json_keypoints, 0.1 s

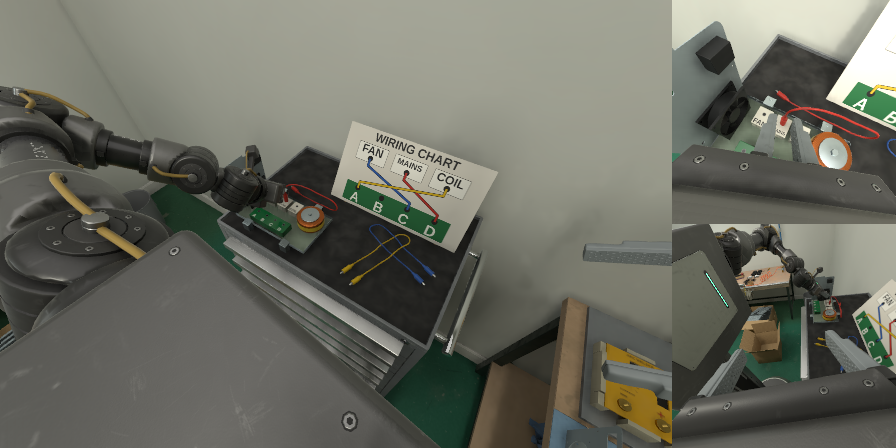R 346 -85 409, -26 87 -42, 95 30 3, 110. L 440 531 120, 68 29 -67, 36 -93 -4, 21. Base. Head 39 51. Camera 107 48 653, 49 40 -78, 63 -78 0
{"right": {"points": [377.2, -188.9, 459.5, 284.1, -104.3, 406.6, 408.0, -65.2, 410.9]}, "left": {"points": [357.6, 496.0, 200.1, 447.0, 511.8, 119.0, 432.4, 549.9, 120.6]}, "base": [0.0, 0.0, 0.000], "head": [0.681, 0.888]}

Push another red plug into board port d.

{"right": {"points": [379.3, -188.7, 458.9, 286.2, -104.1, 406.0, 410.1, -65.0, 410.2]}, "left": {"points": [402.4, 507.0, 225.5, 488.1, 530.9, 142.4, 475.8, 568.9, 150.7]}, "base": [-0.1, 0.0, 0.000], "head": [0.680, 0.887]}
